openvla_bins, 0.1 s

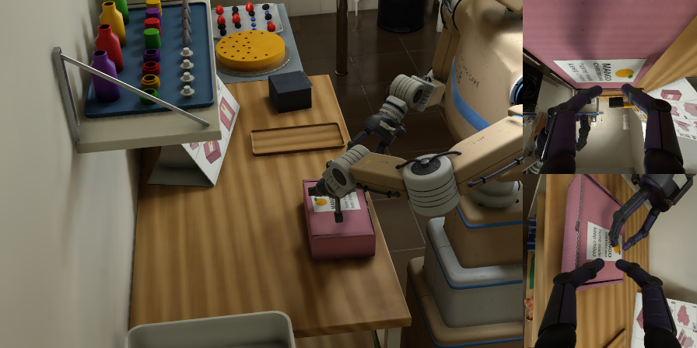R 234 -16 1883, -56 83 -7, -73 -53 -44, 16, tips 0 -16 146, 0 16 147. L 171 45 1855, -1 16 99, -100 8 -2, 28, tips 0 25 148, 0 -19 146. Base. Camera 1237, -6 -81 -59

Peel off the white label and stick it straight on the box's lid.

126 124 133 128 128 128 33 128 128 128 128 128 128 132 128 129 128 128 128 46 128 128 128 128 128 128 128 128 128
